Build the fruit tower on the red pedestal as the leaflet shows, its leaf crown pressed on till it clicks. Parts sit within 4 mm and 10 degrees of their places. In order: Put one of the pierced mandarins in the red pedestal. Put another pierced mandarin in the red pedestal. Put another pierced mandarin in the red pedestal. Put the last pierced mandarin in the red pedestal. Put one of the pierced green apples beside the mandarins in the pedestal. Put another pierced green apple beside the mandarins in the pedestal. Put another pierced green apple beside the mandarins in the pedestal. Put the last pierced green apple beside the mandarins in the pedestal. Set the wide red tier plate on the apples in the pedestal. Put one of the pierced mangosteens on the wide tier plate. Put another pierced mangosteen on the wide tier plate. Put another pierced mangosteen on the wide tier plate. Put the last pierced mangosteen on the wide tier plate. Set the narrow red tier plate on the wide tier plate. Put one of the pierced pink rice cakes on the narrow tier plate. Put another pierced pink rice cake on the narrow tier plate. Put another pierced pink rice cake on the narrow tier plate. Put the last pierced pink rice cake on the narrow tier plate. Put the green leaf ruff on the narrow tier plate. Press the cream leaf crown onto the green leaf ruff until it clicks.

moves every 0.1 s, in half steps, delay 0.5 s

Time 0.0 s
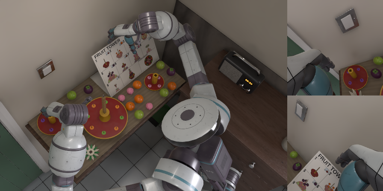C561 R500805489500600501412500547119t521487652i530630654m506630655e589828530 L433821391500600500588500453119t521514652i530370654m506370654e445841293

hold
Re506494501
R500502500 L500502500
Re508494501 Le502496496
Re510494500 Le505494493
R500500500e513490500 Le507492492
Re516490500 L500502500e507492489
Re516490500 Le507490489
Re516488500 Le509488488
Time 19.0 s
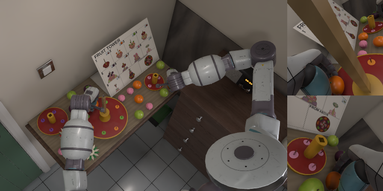C561 R576881479519598500502500600047t521523654i530592655m506590655e671777462 L465864434500600500486500401049t522477653i530407655m506408654e460828297

R500480500e503486499 L500476500m500499500e493484500
R495458497500498500500 L497454498
R472436484500488500500i499487497 L483438482500496500500i499500500
R449424468500476500500 L467440463500492500500
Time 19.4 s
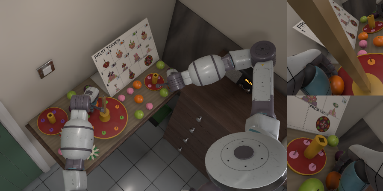C561 R576881479519598500502500600045t521524653i530591655m506589654e671777462 L465865434500600500486500401055t521480653i530404655m506405654e460828297

R422418455500460500500 L440448438500486500500
R406422446500446500500e469458503 L422466419501482498500
R398430441500440500500e459458504 L411482409501478498500
R396434440500438500500e455462503 L412486409500478500500
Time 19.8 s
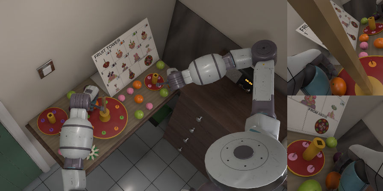C561 R575875479519598500500500600045t521524653i530590655m506588655e672774462 L464858433500600500486500401056t521480653i530404655m506404654e458824296

R395446437499438502500e452468504 L412494412498478499500e489482416
R391450439498438503500e448468502 L412492412498478499500e494476416
R388460437498438503500e440472500 L413498410500478500500e499480420
R386470436499438502500e434480501 L413506410500480500500e502486422
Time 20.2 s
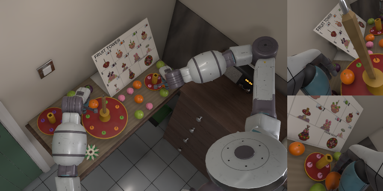C561 R558859469518598506468500595045t521524653i530590655m506588654e665766462 L451848419500600500498500400056t521480653i530404654m506404654e454820281

R385480435499438502500e430486501 L415508414500480500500
R384488436498438503500e425486498 L423508422499478502500
R387502439498438503500e418496496 L442512439499482502500
R395510444499442504500e426502496 L460514459500488500500
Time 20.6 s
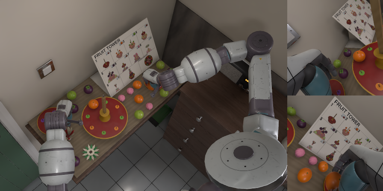C561 R536848456514598514430500571045t521524653i530590655m506588654e652759463 L432847400500600500514500401056t521480653i530404654m506404654e453816263

R421522457498452503500e440508496 L480512479
R444520472498466503500 L493502496499498502500
R473516487498482503500 L502502501
R492506497
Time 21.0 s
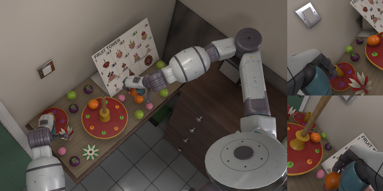C561 R514844444509598518408501538045t521524653i530590655m506588654e640756462 L417848385500600500527500404056t521480653i530404654m506404654e453814252

hold
hold
R499518497
R498536496
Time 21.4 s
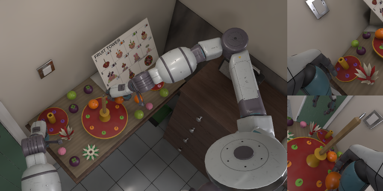C561 R495848433502598520400501502045t521524653i530590655m506588654e624757461 L411851379500600500533500405056t521480653i529404654m506404654e454813248

R499542497
R500534500
R503534499
R501534498
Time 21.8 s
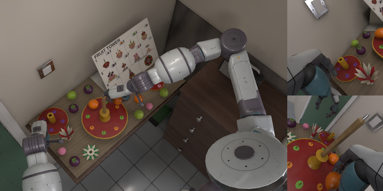C561 R495848433500598519400500501045t521524653i530590655m506588654e625758461 L411850379500600500533500405056t521480653i529404654m506404654e454813248

R500532500
R500526500
R500516500
hold
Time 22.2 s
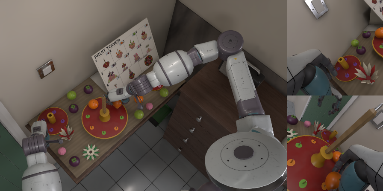C561 R495857432500598519400500501045t521524653i530590655m506588654e623763462 L411850379500600500533500405056t521480653i529404654m506404654e454813248

hold
hold
Rt502514498i500490498m500496499
Rt501505500i500497500m500499500
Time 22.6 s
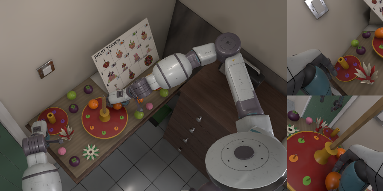C561 R495863432500598519400500501045t521524653i530590655m506588654e622767462 L411850379500600500533500405056t521480653i529404654m506404654e454813248

Rt500499500i500501500m500501500
hold
Ri500501500m500501500
Rt500499500m500501500
Rt500497500i500503500m500503500
Rt500495500i500505500m500507500
Rt500497500m500506500
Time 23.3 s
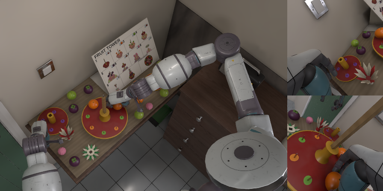C561 R495863432500598519400500501048t521522654i530592655m506589655e622767462 L411850379500600500533500405056t521480653i529404654m506404654e454813248

Rt500500499i500501500m500503500
R500496500t500501500
R500476500t500501500e499480497
R500454500500502500500e505466496
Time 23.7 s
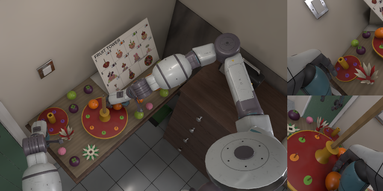C561 R495863432500598519400500501052t521520654i530594655m506592655e622767462 L411850379500600500533500405056t521480653i529404654m506404654e454813248

R504448508497510501500e514468497
R510456517496522499500
R521474533491538499500
R527486549489550502500
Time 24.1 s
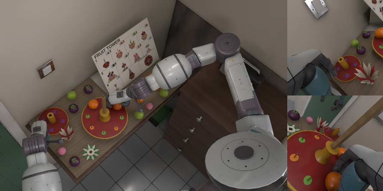C561 R495861432500598519400500501057t521519653i530596655m505596655e622765462 L411850379500600500533500405056t521480653i529404654m506404654e454814248

R535500562488556504500
R542508567488558504500
R544512568489560505500e533516505
R544518568491560506500e533516505
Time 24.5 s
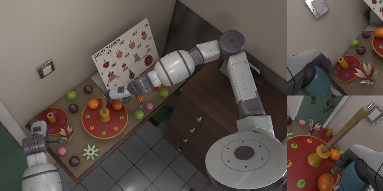C561 R497852436503599515401500517057t521519653i530596655m505596655e626761462 L411850379500600500533500405056t521480653i529404654m506404654e454813248

R542522567491558506500e528522505
R542526567493558507500e528524505
R542528567493560510500e522524503
R543530565495560511500
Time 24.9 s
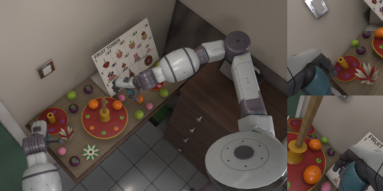C561 R506853449503600504417500556057t521519653i530596655m505596655e634765464 L411850379500600500533500405056t521480653i529404654m506404654e454813248

R543530562496560509500
R540530556498560511500
R533528548499558512500
R528528538501556510500
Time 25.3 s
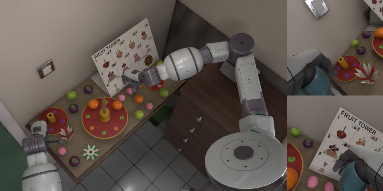C561 R513857461497600498444500583057t521519653i530596655m505596655e639769464 L411850379500600500533500405056t521480653i529404654m506404654e454814248

R518524527500544507500
R509520516502530504500
R504512508502514501500
hold
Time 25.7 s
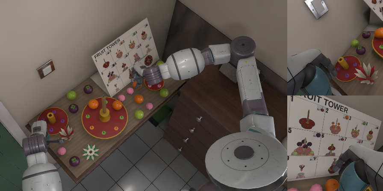C561 R522864475485599498490500600057t521519653i530596655m505596655e644776465 L411850379500600500533500405056t521480653i529404654m506404654e454813248

hold
hold
R495508497t500497500i500503500m500503500e488496499
R490518493
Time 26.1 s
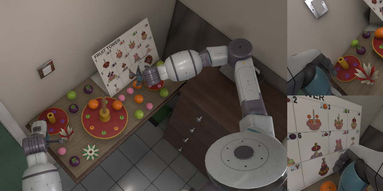C561 R525868479481598502514500599057t521519653i530596655m505596655e642780465 L411850379500600500533500405056t521480653i529404654m506404654e454813248

R490528493
R493536496
R498540499
R502544501
R502538501
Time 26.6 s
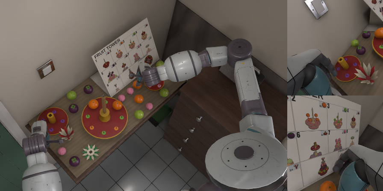C561 R524869479481598502514500599060t521518653i530598655m505598655e640779465 L411850379500600500533500405056t521480653i529404654m506404654e454813248

R500526500
R498514499
R500504500
hold
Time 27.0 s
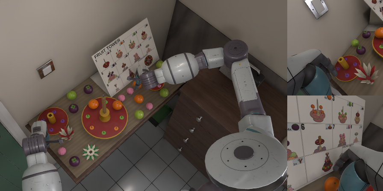C561 R523876478482598502514500599062t521517653i530599655m505599655e638784465 L411850379500600500533500405056t521480653i529404654m506404654e454813248

hold
R500500500500502500500t500503500i500498500m500498500
Rt500506500i500494500m500494500
Rt500509500i500491500m500491500
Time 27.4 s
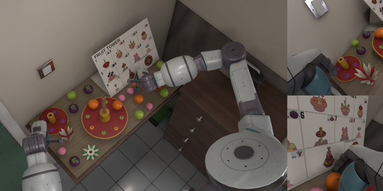C561 R523881478481598502514500599062t521517653i530599655m505599655e637786465 L411850379500600500533500405056t521480653i529404654m506404654e454813248

Rt500510500i500494500m500494500
Rt500504500i500494500m500494500
Ri500496499m500498499
Rt501508498i500492498m501496498
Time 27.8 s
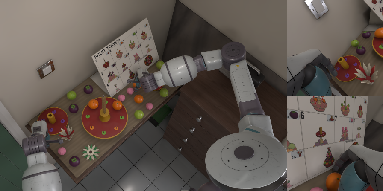C561 R523881478481598502515500599060t521518653i530598655m505598655e637786465 L411850379500600500533500405056t521480653i529404654m506404654e454813248

Rt501517496i499490497m501495498
R500496500t501518497i499490498
R500480500t501518497i499488498m500494499
R498458499i500488498
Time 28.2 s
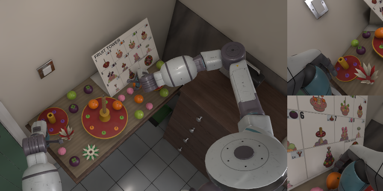C561 R523881478481598503515500599047t521523654i530591655m505591655e637786465 L411850379500600500533500405056t521480653i529404654m506404654e454813248

R494426498500498500500e509462501
R487402498e504450501
R469384496500496500500e494444498
R452382492500494500500e476446496
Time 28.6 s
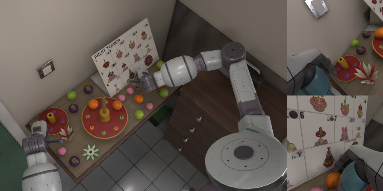C561 R523881478481598502515500599045t522524653i530590654m506590654e638785465 L411850379500600500533500405056t521480653i529404654m506404654e454813248

R437386487500494500500e457446493
R424396480500494500500
R412402473500492500500
R409414463500492500500
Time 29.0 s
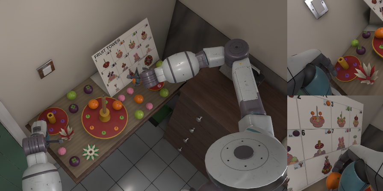C561 R521864478481598503514500599045t522525653i530589655m506590655e638776465 L411850379500600500533500405056t521480653i529404654m506404654e454814248

R406422454501494498500
R405428444500494500500
R407438430502492501500
R411446421502492501500e414468466
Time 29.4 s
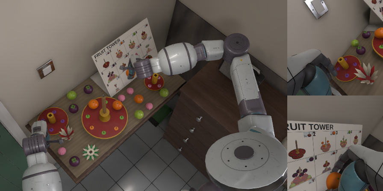C561 R507840475481598502509500600045t522524653i530589655m506590655e627766463 L411850379500600500533500405056t521480653i529404654m506404654e454813248

R416458410500492500500e410472461
R423466400502494501500e414476459
R434482391502494501500
R445496384500492500500
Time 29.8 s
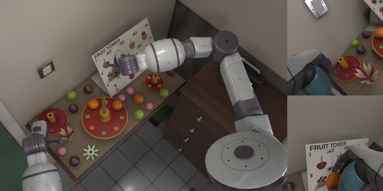C561 R487824464481598500504500600045t522524653i530589655m506590655e609759458 L411850379500600500533500405056t521480653i529404654m506404654e454813248

R458512380499492502500
R469532381500494500500
R483556390500494500500
R490576400498492499500
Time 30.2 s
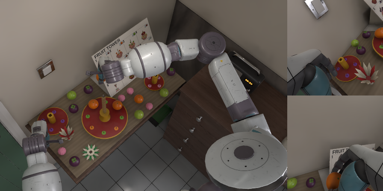C561 R470816443481598500499500600045t522524653i530589655m506590655e590754449 L411850379500600500533500405056t521480653i529404654m506404654e454814248

R498596424498492499500
R502604446
R505594472500496500500
R502572487
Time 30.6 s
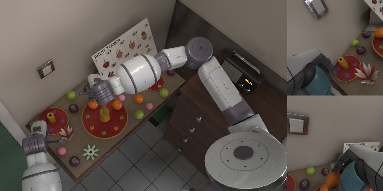C561 R463819421481598499495499600045t522524653i530589655m506590655e580755444 L411850379500600500533500405056t521480653i529404654m506404654e454814248

R502540497
R501514498
hold
hold
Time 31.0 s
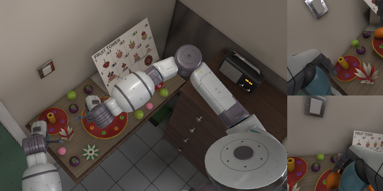C561 R462841403481598498490500599045t522524653i530589655m506590655e570766439 L411850379500600500533500405056t521480653i529404654m506404654e454814248

R502516494
R503534488
R502542489
R501536496
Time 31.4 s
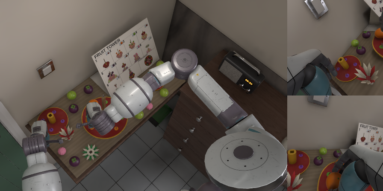C561 R462848402481598498488500599045t522524653i530589655m506590655e569769439 L411850379500600500533500405056t521480653i529404654m506404654e454814248

R501534498
R501532498
R500530500
R500528500
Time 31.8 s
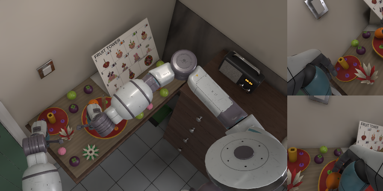C561 R462853400481598498488500599045t522524653i530589655m506590655e568773439 L411850379500600500533500405056t521480653i529404654m506404654e454814248

R500518500
hold
hold
hold
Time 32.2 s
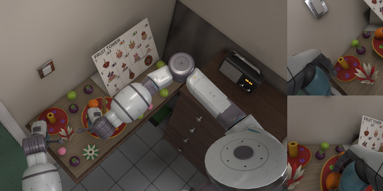C561 R462859400481598498488500599045t522524653i530589655m506590655e568776438 L411850379500600500533500405056t521480653i529404654m506404654e454814248

Rt500509499i500494499m500497499
R500502500t499500500i500499500m500499500
Rt500499500i500501500m500501500
hold
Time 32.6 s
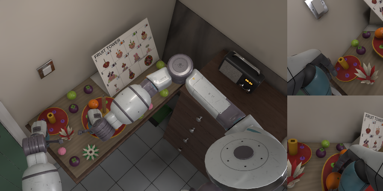C561 R462863400481598498488500599045t522524653i530589655m506590654e567778438 L411850379500600500533500405056t521480653i529404654m506404654e454814248

Rt500499500i500501500m500501500
Ri500501500m500502500
Rt500496500i500505500m500505500
Ri499506500
